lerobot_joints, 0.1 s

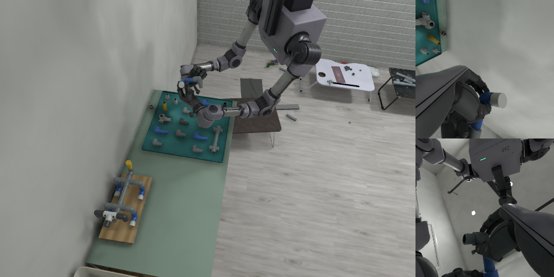R joints 18 -3 76 139 -95 -143, 476 11 431, 37 80 47, -74 -5 67, 27, tips 16 26 124, 22 67 126, 5 70 126, -12 43 56, -28 40 50. L joints 19 -2 89 98 -71 86, 559 2 422, -2 -65 76, -45 68 58, 25, tips 12 -31 122, 22 -69 126, 5 -73 128, -12 -43 55, -28 -41 50. Torso joints 586. Base. Camera 843 1016 1428, -23 -53 -82, -93 36 3
{"right_j1.pos": 18.4, "right_j2.pos": -3.2, "right_j3.pos": 75.9, "right_j4.pos": 139.3, "right_j5.pos": -94.8, "right_j6.pos": -143.3, "right_grip.pos": 28, "right_thumb_x.pos": 15.7, "right_thumb_y.pos": 26.1, "right_thumb_z.pos": 124.2, "right_index_x.pos": 22.2, "right_index_y.pos": 66.5, "right_index_z.pos": 126.2, "right_middle_x.pos": 5.0, "right_middle_y.pos": 70.0, "right_middle_z.pos": 125.9, "right_ring_x.pos": -11.8, "right_ring_y.pos": 42.6, "right_ring_z.pos": 55.5, "right_little_x.pos": -27.8, "right_little_y.pos": 40.2, "right_little_z.pos": 50.4, "left_j1.pos": 19.0, "left_j2.pos": -2.5, "left_j3.pos": 88.8, "left_j4.pos": 97.7, "left_j5.pos": -71.1, "left_j6.pos": 85.8, "left_grip.pos": 26, "left_thumb_x.pos": 12.1, "left_thumb_y.pos": -31.5, "left_thumb_z.pos": 122.5, "left_index_x.pos": 22.4, "left_index_y.pos": -69.3, "left_index_z.pos": 126.3, "left_middle_x.pos": 5.0, "left_middle_y.pos": -73.2, "left_middle_z.pos": 127.6, "left_ring_x.pos": -11.8, "left_ring_y.pos": -42.8, "left_ring_z.pos": 55.4, "left_little_x.pos": -27.8, "left_little_y.pos": -40.5, "left_little_z.pos": 50.4, "t1.pos": 586.3, "forward.pos": 0.0, "left.pos": 0.0, "turn_left.pos": 0.0}

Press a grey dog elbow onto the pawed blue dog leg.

{"right_j1.pos": 18.4, "right_j2.pos": -3.0, "right_j3.pos": 76.0, "right_j4.pos": 139.3, "right_j5.pos": -94.7, "right_j6.pos": -143.2, "right_grip.pos": 28, "right_thumb_x.pos": 15.7, "right_thumb_y.pos": 26.1, "right_thumb_z.pos": 123.2, "right_index_x.pos": 22.1, "right_index_y.pos": 66.7, "right_index_z.pos": 126.0, "right_middle_x.pos": 5.0, "right_middle_y.pos": 70.3, "right_middle_z.pos": 125.7, "right_ring_x.pos": -11.6, "right_ring_y.pos": 42.3, "right_ring_z.pos": 56.0, "right_little_x.pos": -27.8, "right_little_y.pos": 40.2, "right_little_z.pos": 50.3, "left_j1.pos": 19.0, "left_j2.pos": -2.5, "left_j3.pos": 89.0, "left_j4.pos": 97.5, "left_j5.pos": -71.2, "left_j6.pos": 86.0, "left_grip.pos": 11, "left_thumb_x.pos": 20.1, "left_thumb_y.pos": -52.5, "left_thumb_z.pos": 114.5, "left_index_x.pos": 21.4, "left_index_y.pos": -53.3, "left_index_z.pos": 121.3, "left_middle_x.pos": 5.0, "left_middle_y.pos": -55.2, "left_middle_z.pos": 120.6, "left_ring_x.pos": -11.8, "left_ring_y.pos": -42.9, "left_ring_z.pos": 55.3, "left_little_x.pos": -27.8, "left_little_y.pos": -40.5, "left_little_z.pos": 50.3, "t1.pos": 586.3, "forward.pos": 0.0, "left.pos": 0.0, "turn_left.pos": 0.0}
